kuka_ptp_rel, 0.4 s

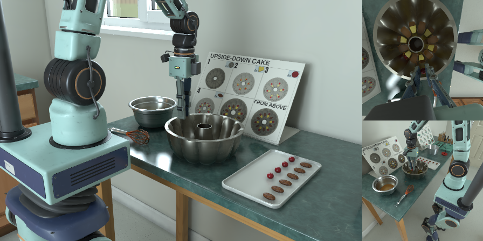R joints -2 12 -5 125 1 44 71, 401 -16 130, -1 0 -100, -97 -26 1, 17. Torso joints 380. Base. Camera -386 -697 473, 71 62 -34, 66 -75 0

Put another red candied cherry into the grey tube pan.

PTP_REL {A1 0.48, A2 6.13, A3 0.30, A4 2.29, A5 1.36, A6 -8.82, A7 -1.32}
GRIP(15.0)
